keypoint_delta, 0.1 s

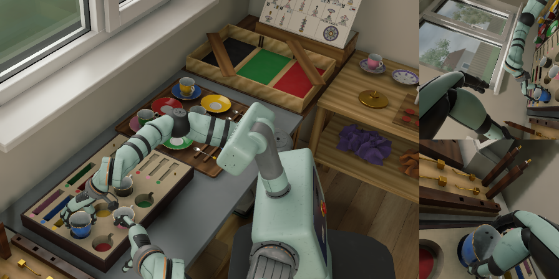R -285 1172 1007, 1 100 0, -99 1 -17, 52, tips 13 7 105, 20 72 106, 5 72 105. L -124 930 741, -54 77 34, 18 50 -84, 81, tips 13 10 103, 18 -89 104, 3 -90 105. Camera 1259, 4 64 77, 100 -7 0

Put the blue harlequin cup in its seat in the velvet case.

R500515500486500498515499503t500514499i499492500m500491499 L500500500t500500500i500500500m500500500
